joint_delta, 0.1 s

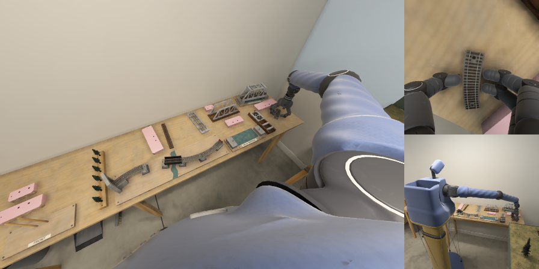R joints 74 59 -111 35 -61 23 35, 691 -958 -1, 1 0 -100, 79 62 1, 40, tips 0 -32 159, 15 30 160, -15 30 160. Torso joints 913. Base. Head -21 52. Camera 126 -39 835, 57 -21 -79, -36 -93 -1

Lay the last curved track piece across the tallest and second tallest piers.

R500501501503500498501501t500500500i500500500m500500500 E500500
